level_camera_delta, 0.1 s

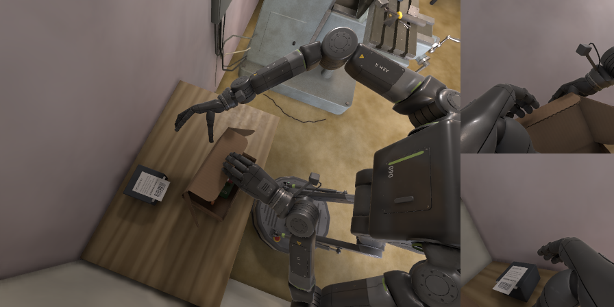R -59 655 298, -32 54 -78, -95 -22 23, 96, tips 15 -14 122, 21 106 124, 4 106 125, -12 107 122, -28 105 102. L 88 593 174, -45 71 54, 66 67 -35, 72, tips 15 -3 124, 21 -91 125, 4 -90 125, -13 -90 122, -28 -92 108. Base. Camera 869, 9 94 33, 100 -10 0

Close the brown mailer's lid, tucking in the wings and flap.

R517501534505501501500t500502501i500499500m500500500r499500500l501501500 L505473469501493486499t501499500i500500500m500500500r500500500l500500500 B500500500
